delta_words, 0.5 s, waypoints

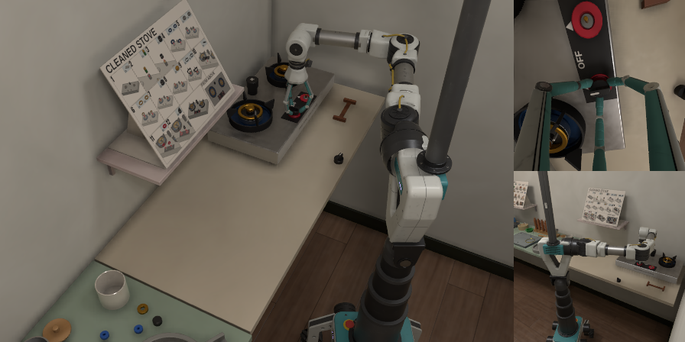R 141 1339 1682, 0 100 0, 37 0 -93, 28, tips 0 -19 198, 19 11 198, -17 10 198. Base. Camera 1434, 0 70 71, 100 0 0

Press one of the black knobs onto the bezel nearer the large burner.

R up 4 tipaway 0 open 4t500534486i457476478m540476479 B500501500
